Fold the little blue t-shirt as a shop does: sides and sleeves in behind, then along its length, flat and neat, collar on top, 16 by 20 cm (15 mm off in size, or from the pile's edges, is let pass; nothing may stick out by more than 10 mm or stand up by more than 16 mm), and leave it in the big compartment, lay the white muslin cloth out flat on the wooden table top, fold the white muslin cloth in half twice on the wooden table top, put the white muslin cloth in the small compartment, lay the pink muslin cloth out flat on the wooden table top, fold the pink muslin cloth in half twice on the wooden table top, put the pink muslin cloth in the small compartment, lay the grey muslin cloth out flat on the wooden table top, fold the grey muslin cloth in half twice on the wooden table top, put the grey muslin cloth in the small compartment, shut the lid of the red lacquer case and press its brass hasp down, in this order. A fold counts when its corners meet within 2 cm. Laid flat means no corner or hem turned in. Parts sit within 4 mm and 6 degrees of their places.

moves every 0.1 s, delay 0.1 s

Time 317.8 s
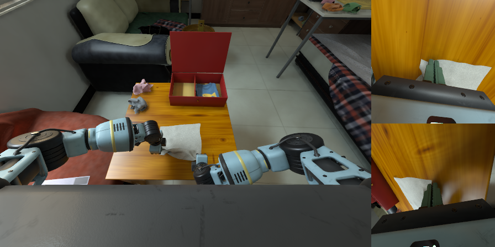C558 R518669296500582557499557418002e586591279 L464670311500600500501500600002e401584279 E500558

L500502500e501498502
L500504500
hold
hold
L499499500504500500510
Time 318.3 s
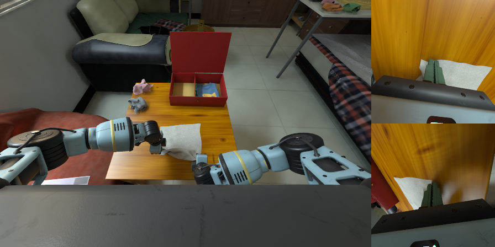C558 R518669296500582557499557418002e586591279 L464671311500600500501500600002e401583279 E500558

L499495500508500500516
L500493500509500500500
L500493500510500500508
L500495500513500500500
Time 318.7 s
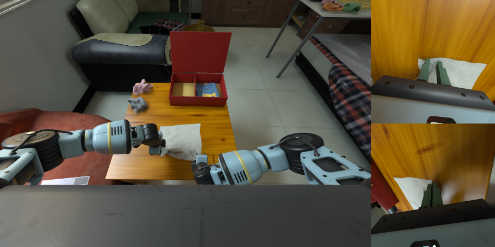C558 R518669296500582557499557418002e586591279 L464668311500599511501489599024e398583277 E500558

L501497499515500500504
L501498499514500500500
L501500500511500500500
L500505500506500500500
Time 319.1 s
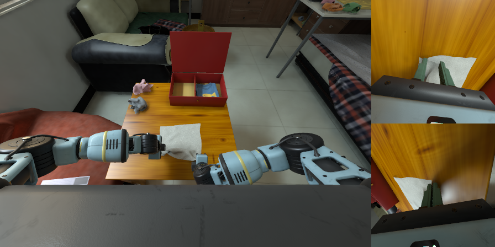C558 R518669296500582557499557418002e586591279 L464667311500595531501469595030e396585274 E500558

L500508499e502502500
L500505500
L500503500
hold
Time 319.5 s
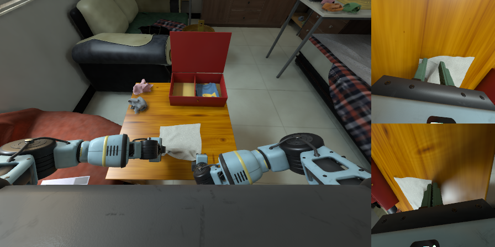C558 R518669296500582557499557418002e586591279 L464669311500594534501466594029e396586274 E500558

hold
R501500500 L500503498
R502500500 L501503495
R503500500 L502503491
R504500500 L502502487
R505500500 L502502485
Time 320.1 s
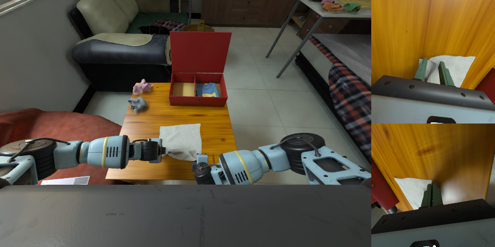C558 R519669296500582557499557418002e587590279 L465669309500594535501465594029e396587273 E500558

R506500500 L502502486
R506500500 L502502485
R506500500 L502502485
R505500500 L502502485
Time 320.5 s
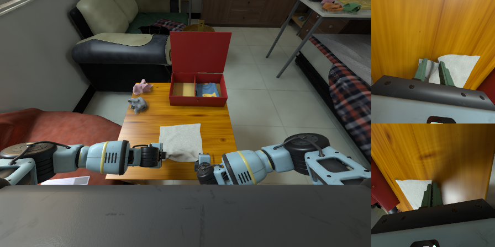C558 R521669296500582557499557418002e590590278 L466669303500594535501465594029e395588271 E500558

R505500500 L502501485
R506500500 L502501486
R506500500 L502501487
R504500501 L501501490
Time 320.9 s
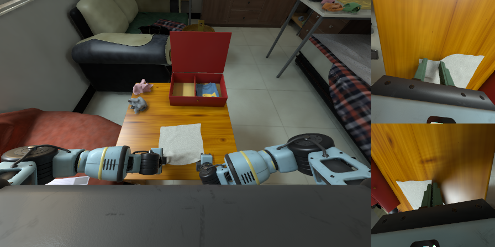C558 R524669296500582557499557418002e592589278 L467669297500594535501465594029e395590269 E500558

R502500500 L501501493
R501500500
L500501498
hold
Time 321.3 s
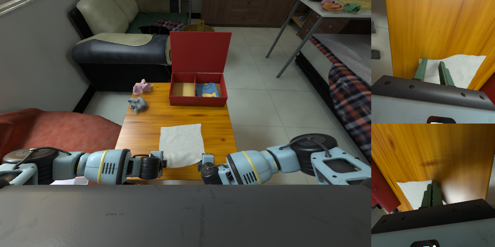C558 R525669296500582557499557418002e592589278 L467669294500594535501465594029e395590269 E500558

hold
R500499501500500500506
R500498502500500500515 L500500500
R500497503 L499498500
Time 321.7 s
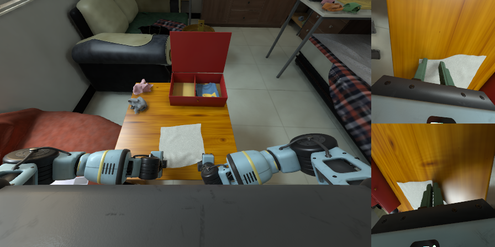C558 R525669296500582557499557418013e593589278 L467669294500594534501466594029e395590269 E500558

R500497501500500500503 L499496501
R500498496 L499495501
R500499490e498501500 L499495500e498495503
R501500484e498503499 L498494500
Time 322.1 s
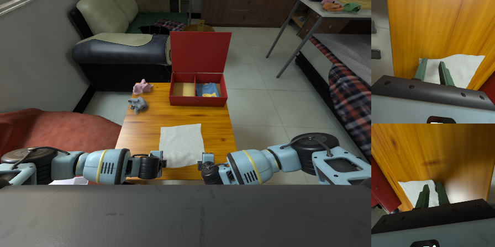C558 R525668296500582557499557418020e593588278 L467667294500594534501466594030e394589269 E500558

R500498482499500500500 L497493501
R502494487495499499500 L496490503497499499500
R503488496491499499500 L495488504494498499500
R504480504488499499500 L493487508492498500500
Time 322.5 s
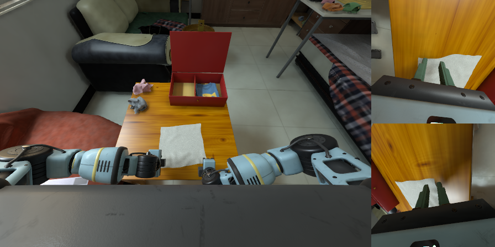C558 R525665290501585553500553415020e594587278 L465663295501595532500468595030e392586271 E500558

R504476506486498499503 L493487511491498500500
R503480509486497500500 L495488513492498499500
R502487512486498500503e506475511 L495490513492498500503
R502492519487498500500 L496491515493498500500
